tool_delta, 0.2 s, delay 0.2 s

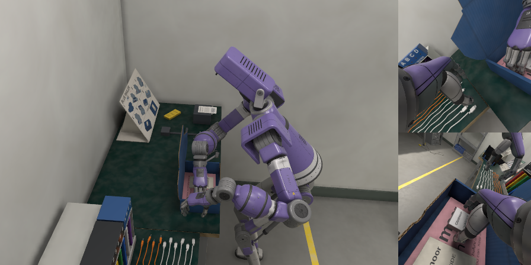R 69 1244 1250, 5 100 -2, -3 -2 -100, 78, tips 15 0 125, 21 93 126, 4 93 126, -12 93 122. L 31 1156 1053, -8 100 2, 95 9 -29, 52, tips 15 -13 125, 21 -80 125, 4 -80 125, -12 -81 122. Base. Camera 2065, 2 58 82, 100 -4 0

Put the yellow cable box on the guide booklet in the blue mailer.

R501455436500500501499t500500500i500500500m500499500r500500500 L500500500500500500499t500500500i500500500m500500500r500500500 B500500500
